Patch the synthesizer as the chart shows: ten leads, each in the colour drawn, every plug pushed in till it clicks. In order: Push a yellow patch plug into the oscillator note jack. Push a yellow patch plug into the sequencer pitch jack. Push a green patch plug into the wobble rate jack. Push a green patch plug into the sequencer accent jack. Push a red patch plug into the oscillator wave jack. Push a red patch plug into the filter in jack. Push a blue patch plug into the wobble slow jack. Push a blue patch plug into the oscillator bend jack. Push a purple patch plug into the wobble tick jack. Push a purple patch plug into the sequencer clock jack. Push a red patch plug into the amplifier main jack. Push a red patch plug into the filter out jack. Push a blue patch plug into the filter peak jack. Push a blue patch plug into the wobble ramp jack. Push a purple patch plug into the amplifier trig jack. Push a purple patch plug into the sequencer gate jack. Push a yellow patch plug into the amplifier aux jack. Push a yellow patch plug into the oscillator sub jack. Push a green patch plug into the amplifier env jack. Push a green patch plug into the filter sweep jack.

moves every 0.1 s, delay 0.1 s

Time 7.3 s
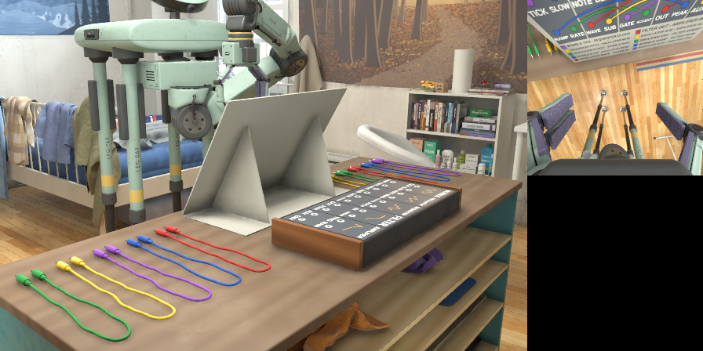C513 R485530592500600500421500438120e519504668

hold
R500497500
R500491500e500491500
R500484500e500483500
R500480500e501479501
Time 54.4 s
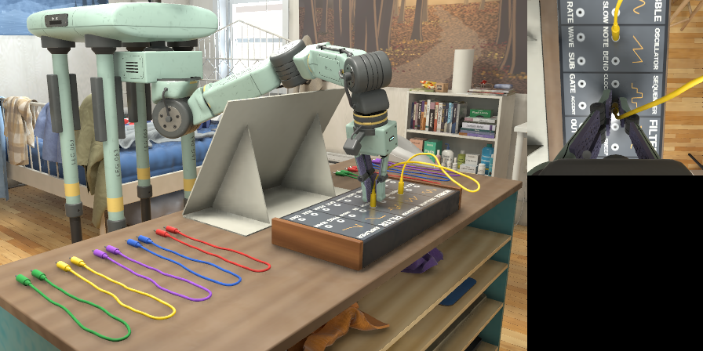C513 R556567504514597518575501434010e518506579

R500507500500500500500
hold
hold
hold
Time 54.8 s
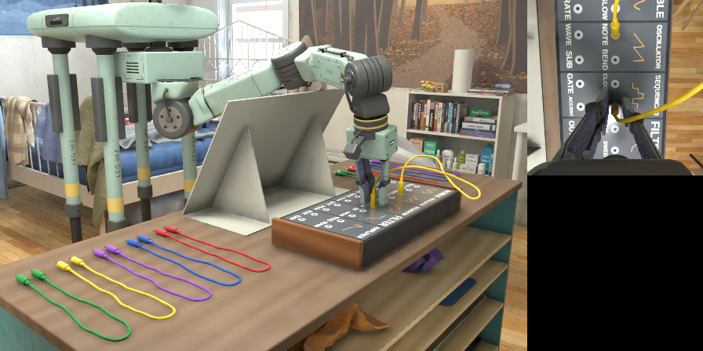C513 R556569504514597518575502434025e519507579

hold
R499499498
R495492493
R490483489
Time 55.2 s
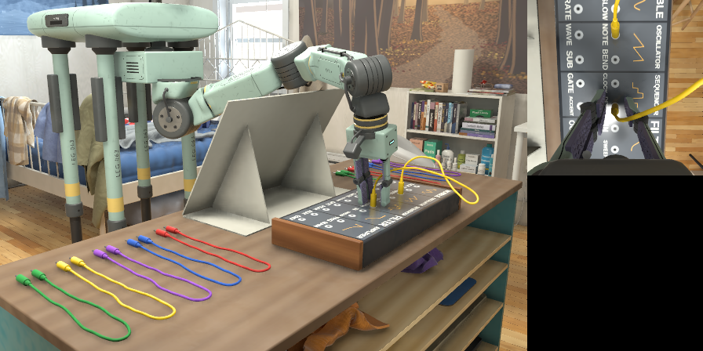C513 R555568504514597518575502434030e519507579

R492466491
R496451495e487482490
R501442500e485479490
R503444503e485482490
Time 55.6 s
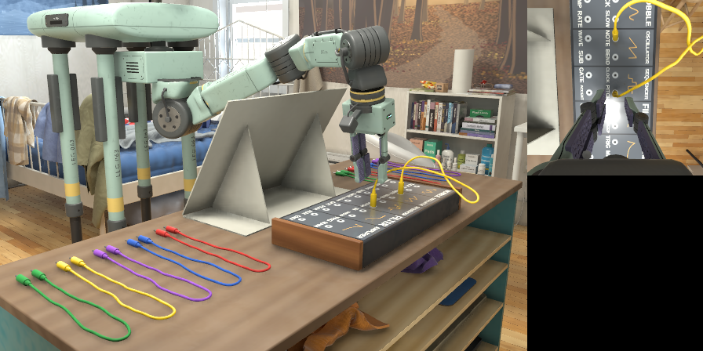C513 R553553501514597518575501434030e515503575

R503455503e488488491
R502468503e491492492
R501484502e495496495
Re499499498
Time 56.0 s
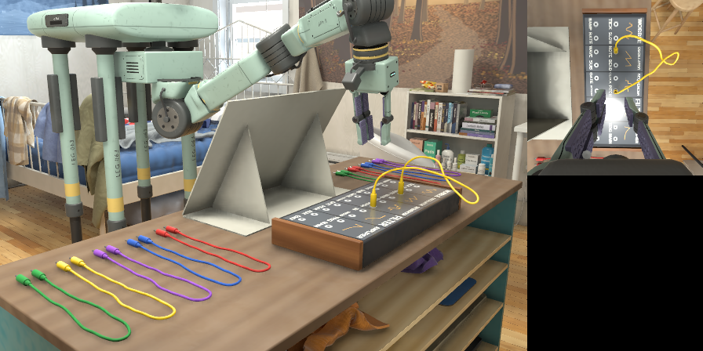C513 R554536502514597518575501434030e510497572

hold
hold
hold
hold
R500495499495502503500
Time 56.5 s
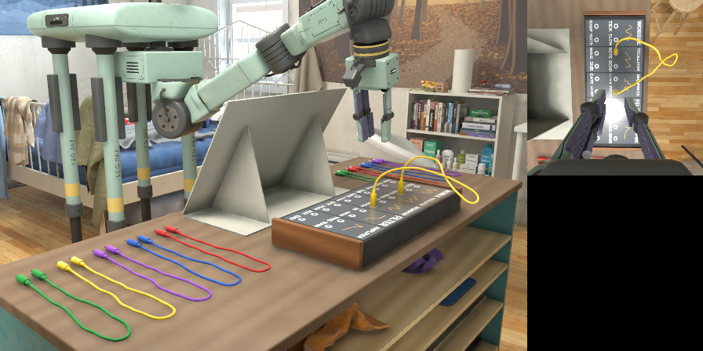C513 R554536502514597518575502434030e510497571

R501488500488505505487
R505481509481510508500e519501543
R509478520478516509500e527510555
R519484539485520506500e525514559
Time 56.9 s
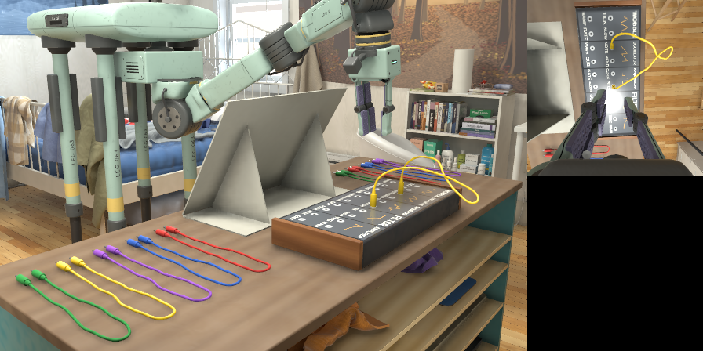C513 R554531503509600504570496429027e513496579

R526493555495522500500
R529500563500522497500
R529501565502522497500
R530502567503523497500e502505546
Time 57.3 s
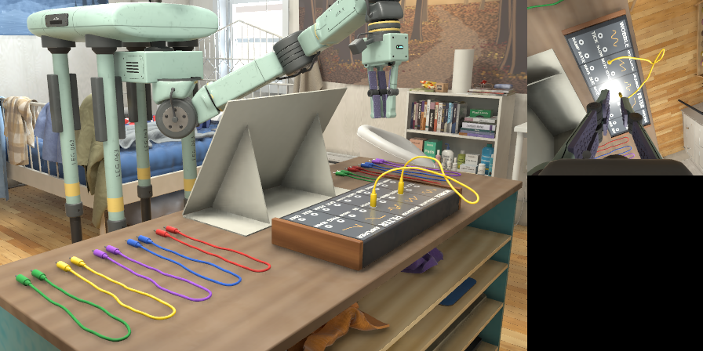C513 R563527522505599489547488412017e521500603

R530501566503523497500e499503541
R529502566503523497500e498505539
R528503566503523497500e497507538
R523508567503524497500e495508541
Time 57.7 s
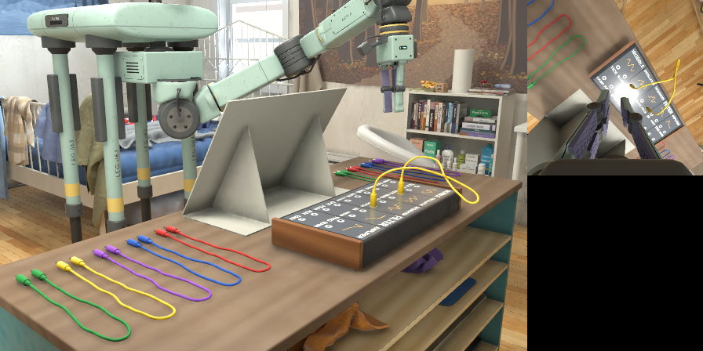C513 R575528549506599490516489402017e521503621

R514512568503525498500e491506545
R502520568504526499500e487510552
R490526563504526500500e485515553
R479532556504525501500e482520553
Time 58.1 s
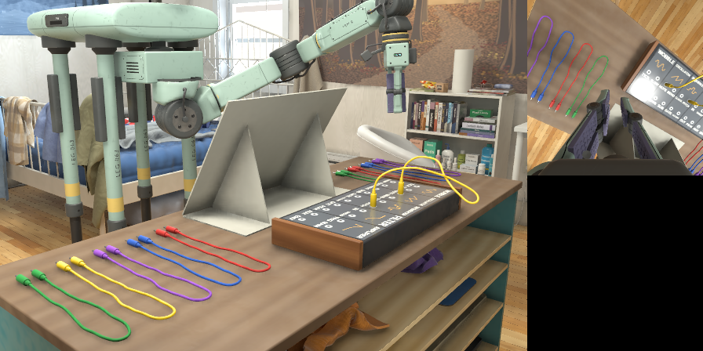C513 R582533577506599492481493402017e518506640

R470537553504523502500e478523553
R465538548505522503500e473518549
R464540545505521503500e468510545
R469544536504517503500e472513537
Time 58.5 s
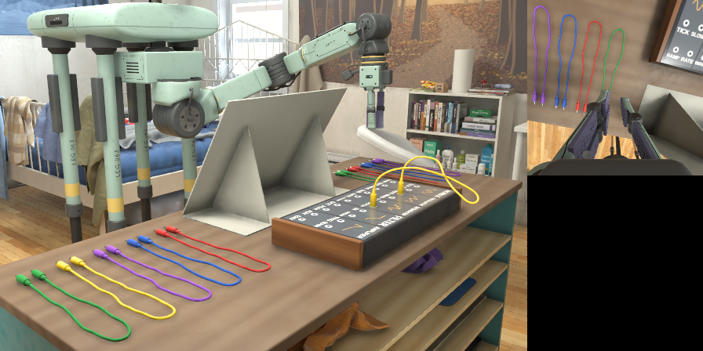C513 R571547599503600496450498413017e508515662

R476547527503512503500e480519528
R487540514501507502500e491521516
R495530506e496514508
R499516501e500507502
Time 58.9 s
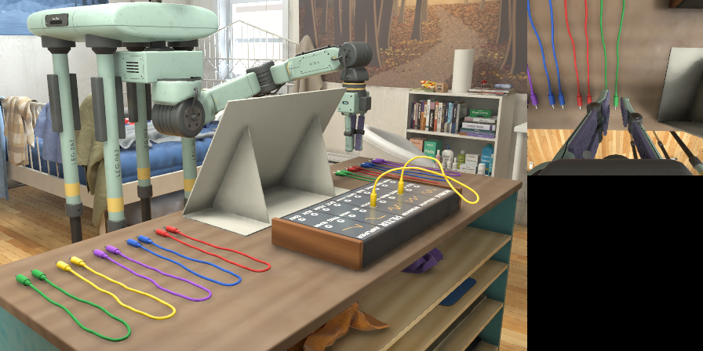C513 R561564611500600500435500424017e499521674

R500506500
hold
hold
R500500500
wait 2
R496507502
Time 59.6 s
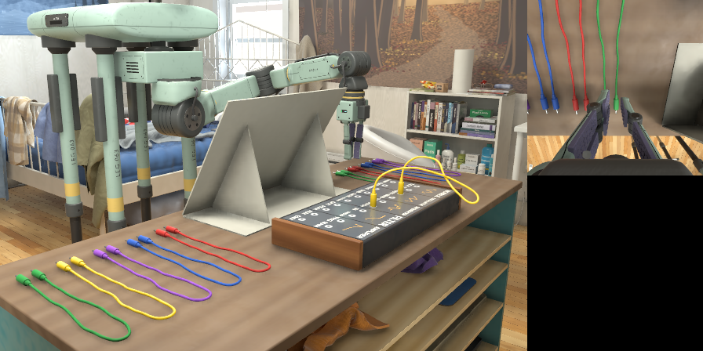C513 R561568611500600500434500425017e499523675

R493514504
R491520505
R491522505501500500500
R494522504
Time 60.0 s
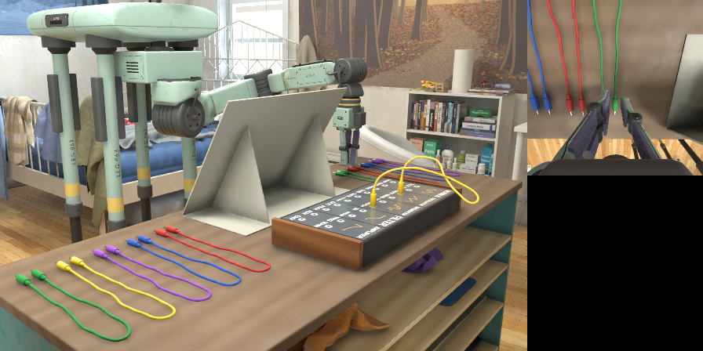C513 R558575613500600500434500425017e497526677

R497520501500500500500
R499515500e499506502
R500509500500500500492e499501501
hold
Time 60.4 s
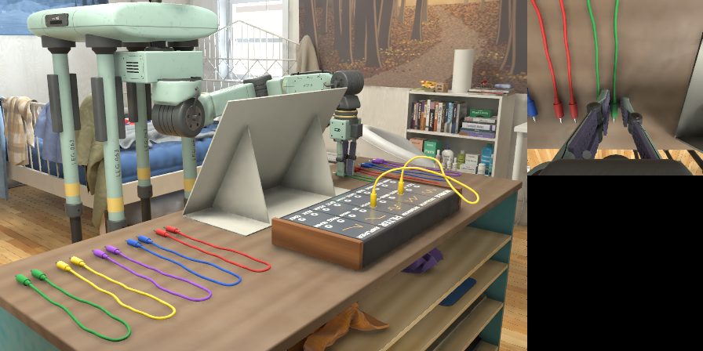C513 R557582613500600500434500425017e496530679

R501500501
hold
hold
R500500500
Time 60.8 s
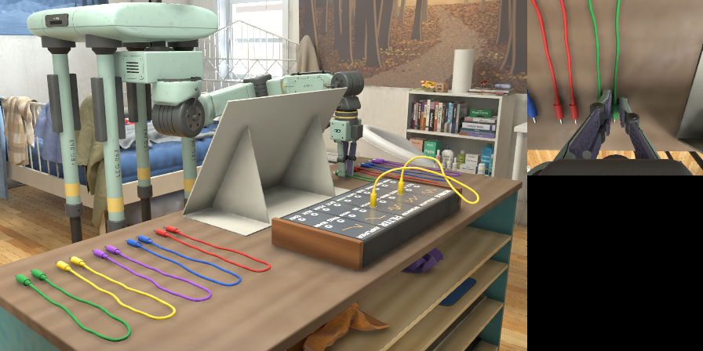C513 R557582613500600501434500425011e496530679

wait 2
R500498500
R500489500
R500477500500498500500
R500461500499491499500
R501448499499482498500e496469495
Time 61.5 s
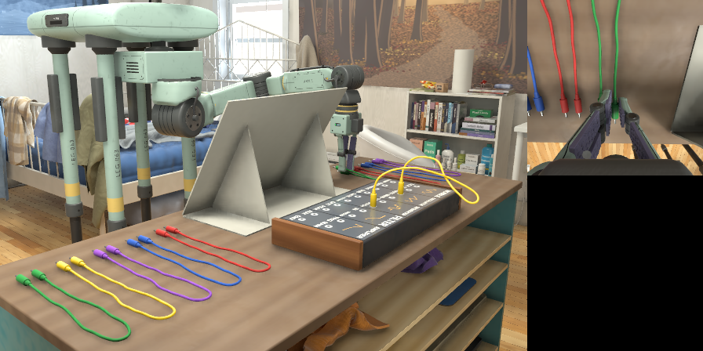C513 R557576613500600500436500423011e496528679

R507443493499473497500e500463489
R516444484499466497500e508462480
R530460471499464496500e521469468
R541475461499462496500e530474457
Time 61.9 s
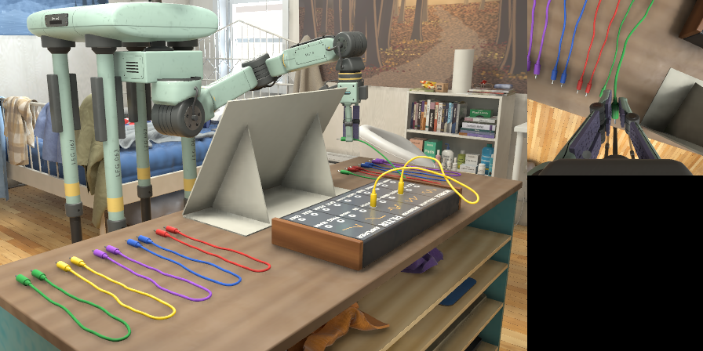C513 R561554609504600499471501404011e497515674

R547486452500461495500e535479448
R547491448501461495500e536483441
R545495445501462495500e535488435
R543499444502462495500e532494430
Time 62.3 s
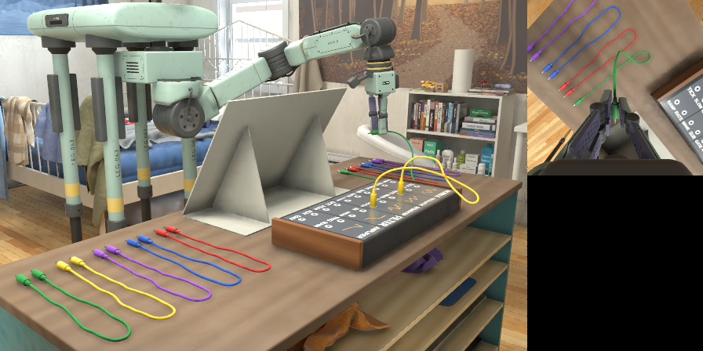C513 R579547590509600504525501403011e510506654

R538502447502465495500e527499430
R535502450502468495500e522503430
R527502461502475495500
R520502472501482496500
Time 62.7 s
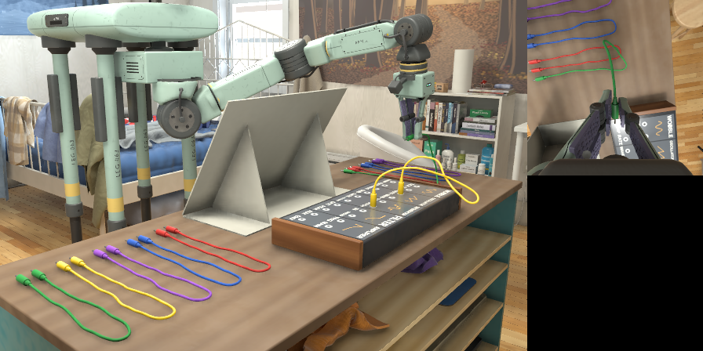C513 R594547569510599511567501425011e521505625

R511502486501490498500
hold
hold
hold
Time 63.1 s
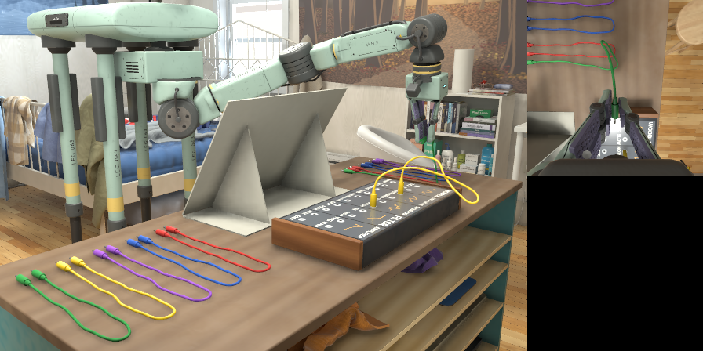C513 R598548564510599514576501434011e524507612

hold
R500513498500500499500
R499526496
R498543494e505515510
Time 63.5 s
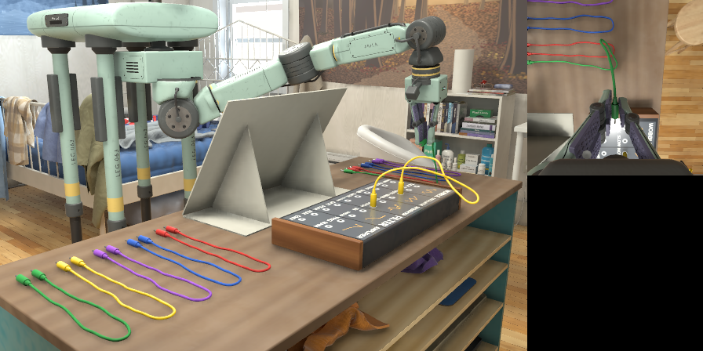C513 R598551563512598514575500434011e524507613

R497550493e506518509
R497546494e506518507
R497534495e504514505
R496518496
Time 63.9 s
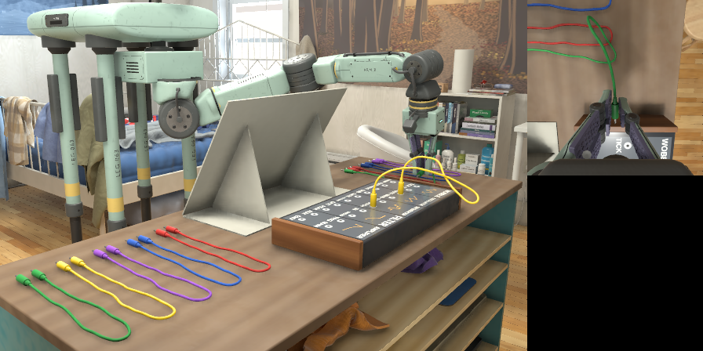C513 R597569561512598514575500434011e526514617

R496505495
R497497496
R497495497
R497492496
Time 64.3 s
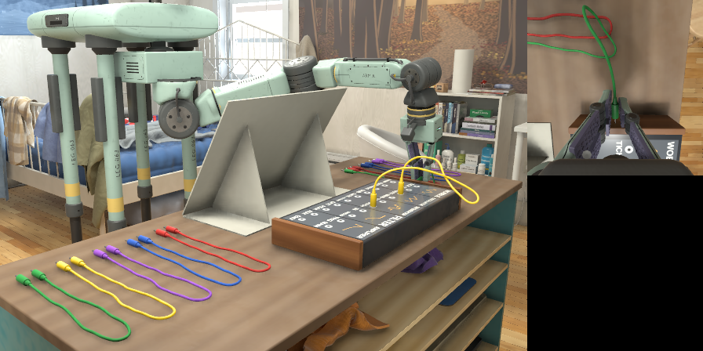C513 R596571560512598514575500434011e527516617

R496491496
R496491495
R495492494
R494492493
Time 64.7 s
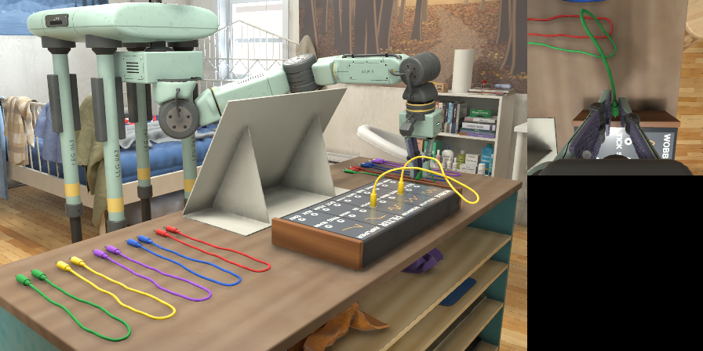C513 R595568558512598514576500434011e526514617

R493493492
R493496492
R494498492500500501494
R496499495500500501494
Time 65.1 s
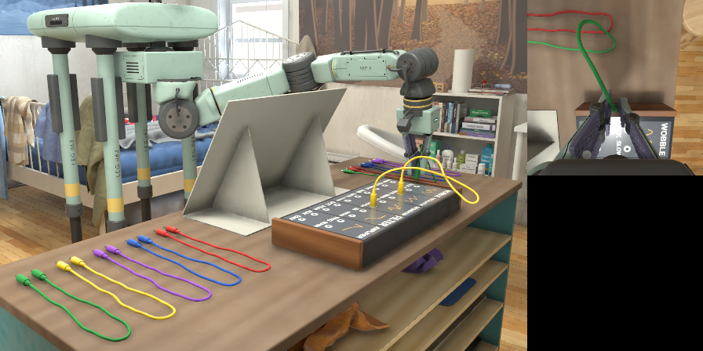C513 R592566556512598514575500434011e526513616

R498499498499500500494
hold
R500498500
R501489500
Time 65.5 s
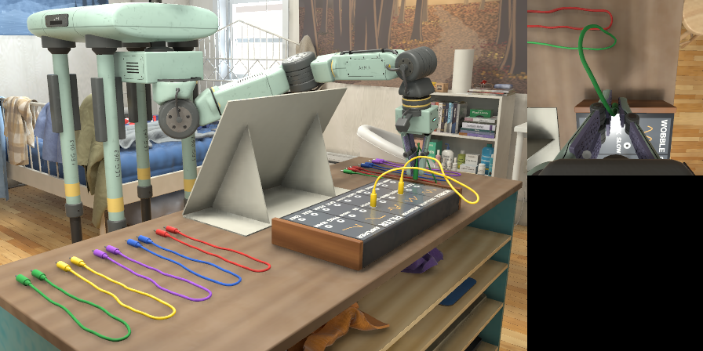C513 R591566555512598513575500434010e526513616

R501476500e497488493
R500459500e494480489
R497447499501500500500e491477486
R483448492e490476489
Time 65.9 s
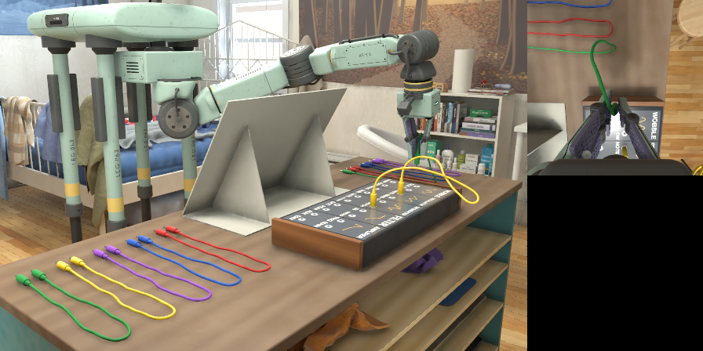C513 R591554555511598513575500434010e525509613

R468459483e489477496
R455484477e491483506
R452512477e497496512
R467538484e508518514
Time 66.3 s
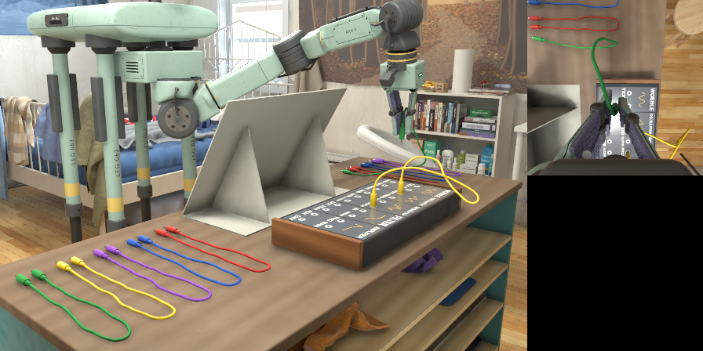C513 R578541548513598514575500434010e521499612

R484550492
R496547498
R499534500
R499516500
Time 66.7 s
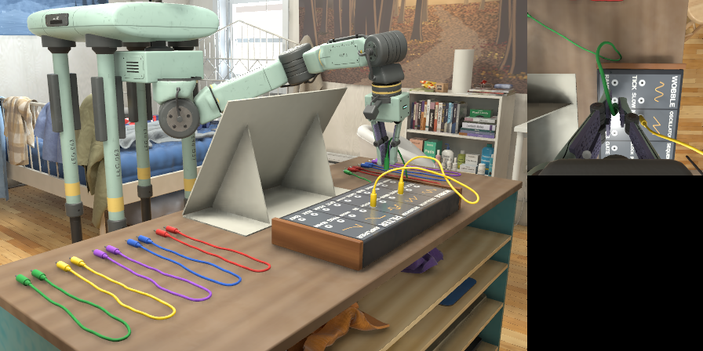C513 R571559545511598514575501434010e524507616

R500506500
R500501500
hold
hold
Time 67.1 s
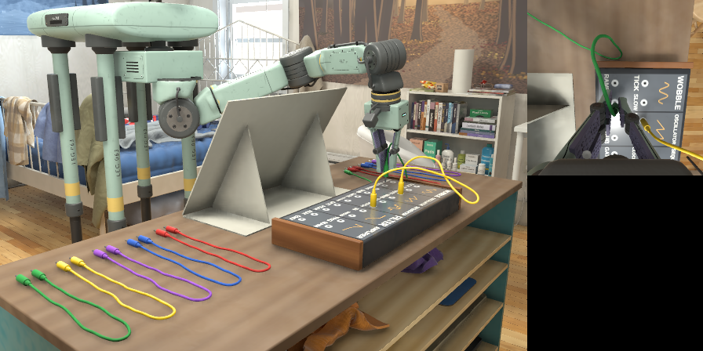C513 R571561545511598514575500434010e525510617

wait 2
Re497493500
Re492482498
Re488474496
Re487472494
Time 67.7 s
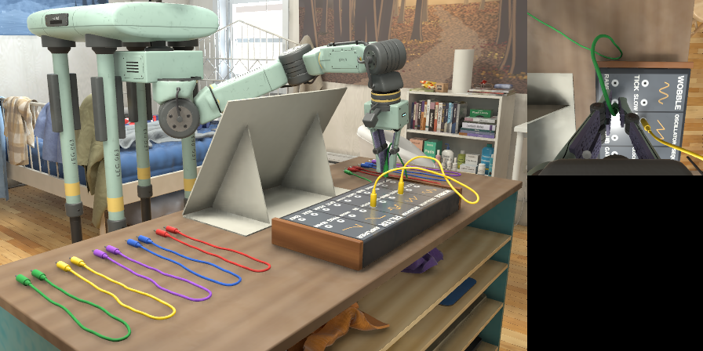C513 R571562545511598514575501434010e524506617

Re487474493
Re489479494
hold
hold
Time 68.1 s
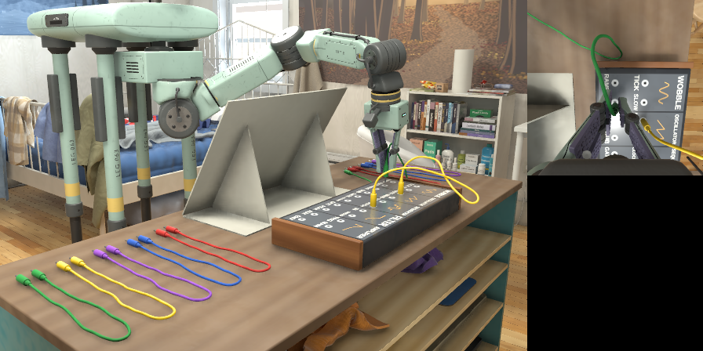C513 R571561545511598514575501434010e518496614

hold
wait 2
R499502500502500498500
R499505499504500496500
R498507499
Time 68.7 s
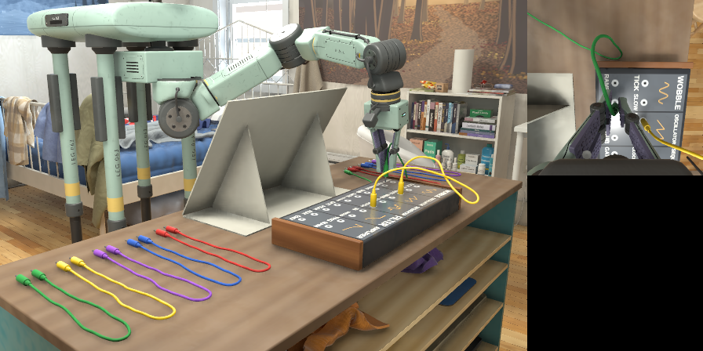C513 R571562545512598515575500434010e518495614

R499508499
R500507501
R500508500
R500508500
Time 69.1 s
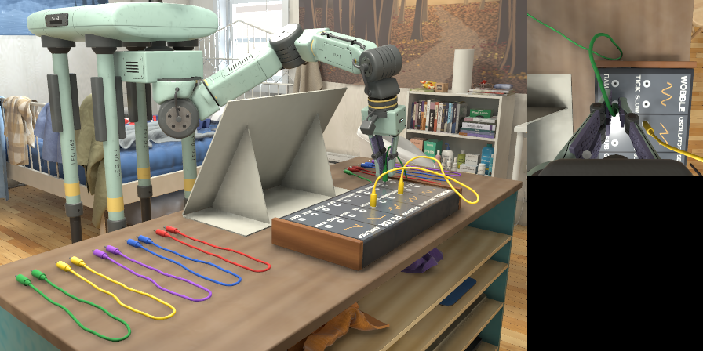C513 R571564544515597517575500434010e518496613

R500509500
R500508500
R500509500
R500510500
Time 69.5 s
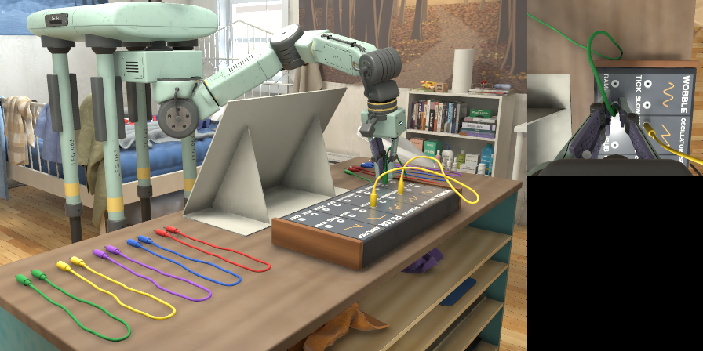C513 R571566544515597517575500434010e519496613

R500511500
hold
R500509500
R500510500
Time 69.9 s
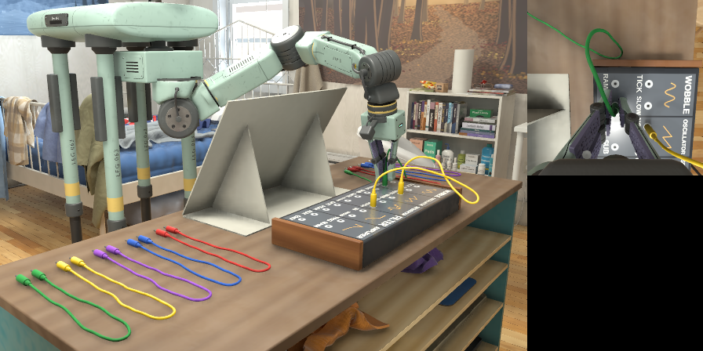C513 R571567544515597517575500434010e519497613

R500511500
hold
R500512500
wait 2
R501504499
R500506500501500500520e504507502
R500506500500500500500
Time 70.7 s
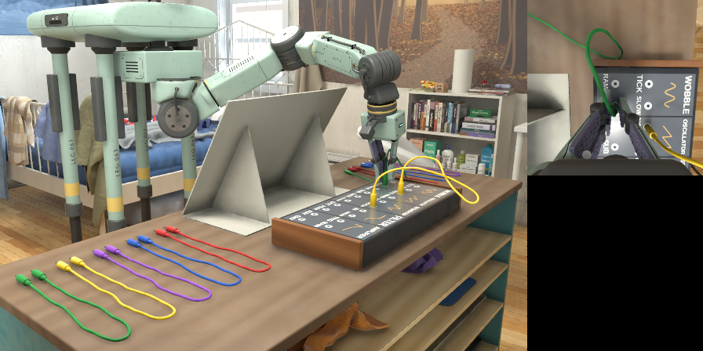C513 R571567544515597517575500434010e519497613

R500505500
hold
hold
hold
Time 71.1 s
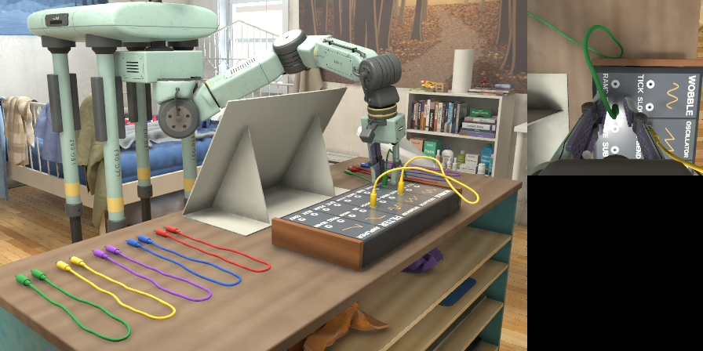C513 R571568544515597517575500434031e520499614

R499499499
R494493494e501502497
R490483489e503505496
R492466489e505509497
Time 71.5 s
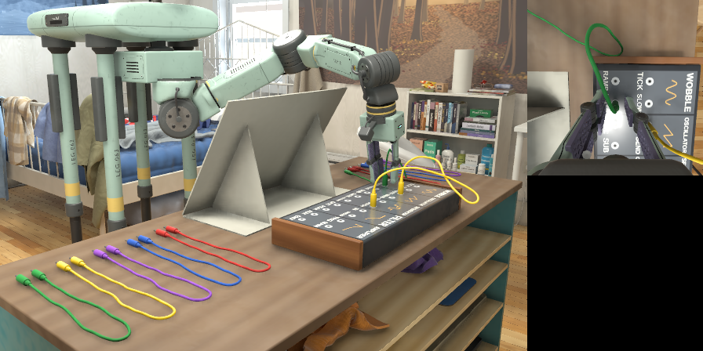C513 R569566543515597517575500434030e520499614

R497451495e504507497
R501443501e499497495
R503446504e493486492
R503455503
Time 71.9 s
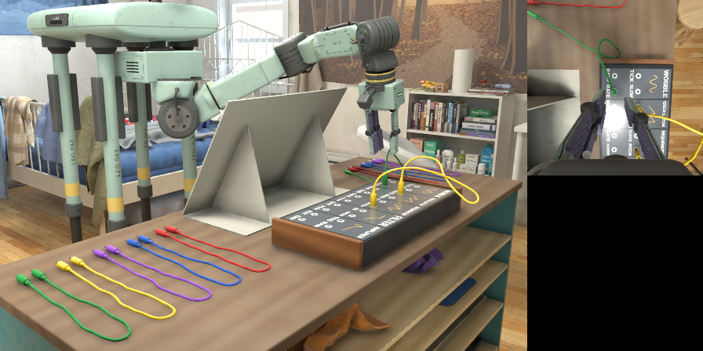C513 R568547541515597517575499434030e521501612

R502468503
R501484501
hold
hold
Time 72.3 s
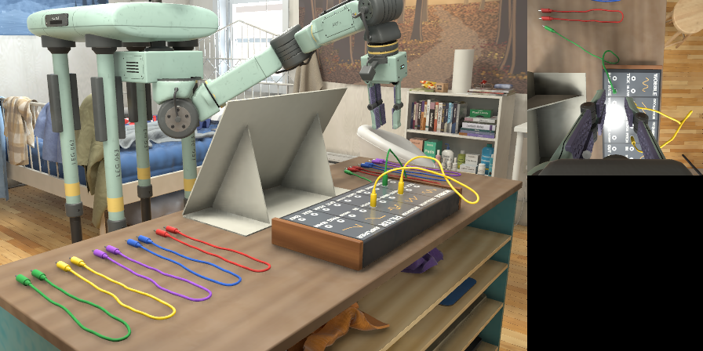C513 R569535542515597517575500434030e519496610

hold
hold
R500494500495504502500
R501488501490508504487
R504482506485515507500
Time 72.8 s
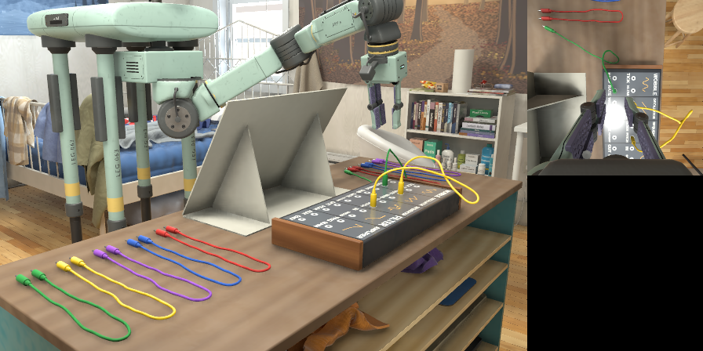C513 R569535542515598515574499433030e519496610

R508480512483522507500
R517485529488529505500e501510532
R525493546496535500500e500510531
R528500555501538497500e499510529
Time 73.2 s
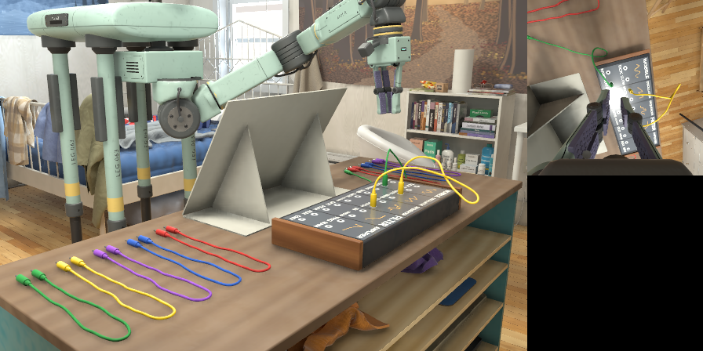C513 R572528548507599492552490415017e520499621

R527505558504539496500e499512529
R519510557504538496500e498512531
R510516556504539497500e495514536
R498521553504539498500e491516541
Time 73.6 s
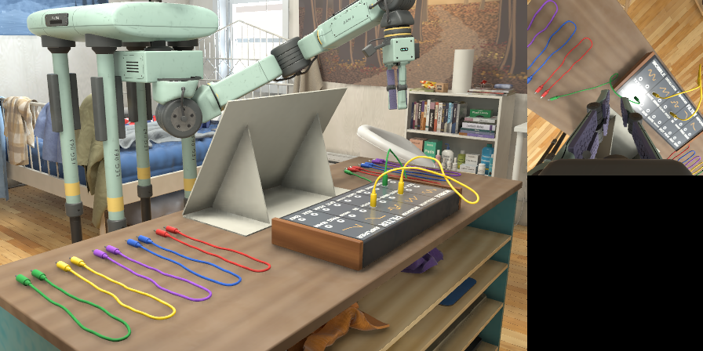C513 R583529571507599491501491400017e519504634

R489526551505538499500e489519543
R480532549505538501500e485523546
R473536549505539502500e478517547
R470537548505539502500e473513546
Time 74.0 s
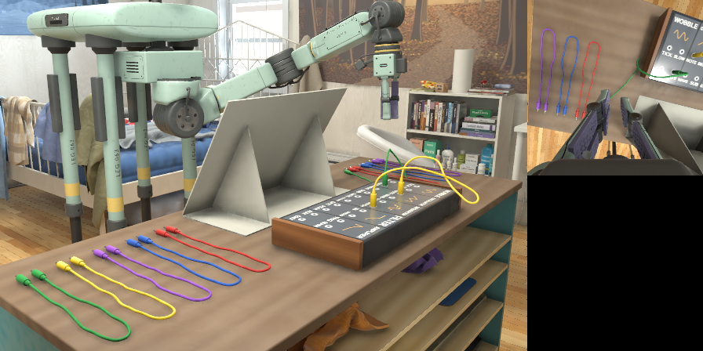C513 R579540592505600494449497414017e514512652

R470537546505537502500e469507542
R475542538504531502500e472506534
R482545528503523502500e479513526
R490539515502513502500e490517516
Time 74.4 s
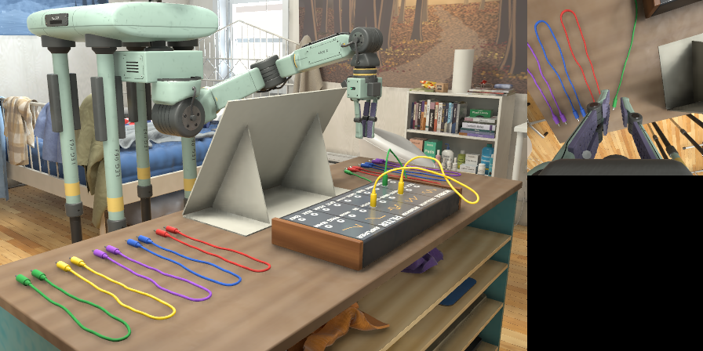C513 R568556610501600499413500450017e502516670

R496529506501505501500
R499515501
hold
hold
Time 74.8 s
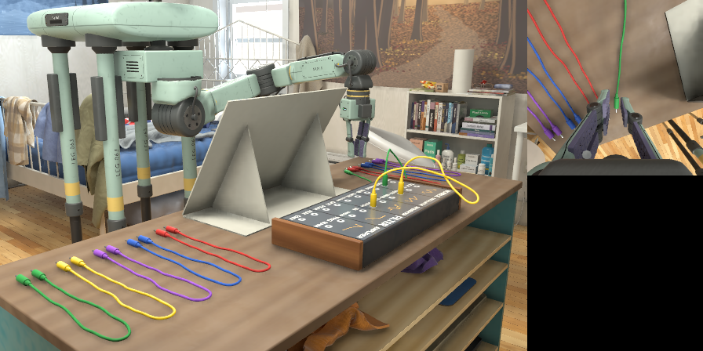C513 R565568614500600501408500461017e500522675

hold
R500500500
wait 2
R498507503
R496515506500501500500
R494521508
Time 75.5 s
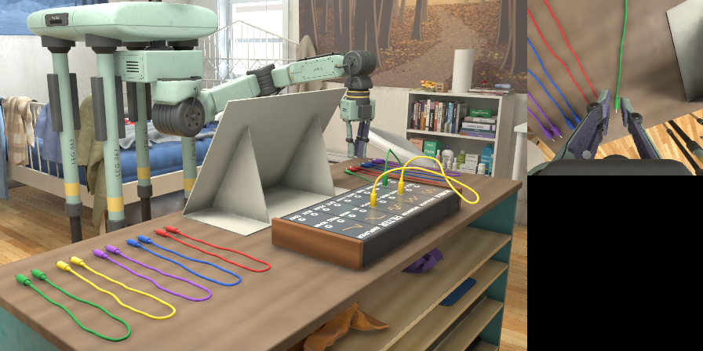C513 R565569615500600501408500460017e499523675

R494523507499501500500e492511509
R496523505
R499520503
R500514501
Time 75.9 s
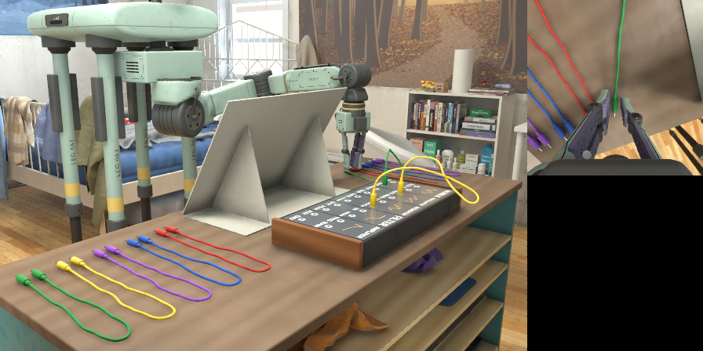C513 R562578618500600500408500461017e497527678

R500508500500500500492
R500503500
hold
hold
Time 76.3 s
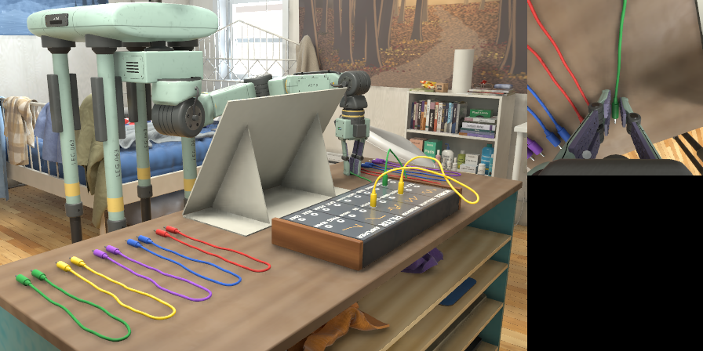C513 R562582618500600500408500461011e497530679

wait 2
R500499500
R500489500
R500476500500497500500
R500460500499487499500e497477497
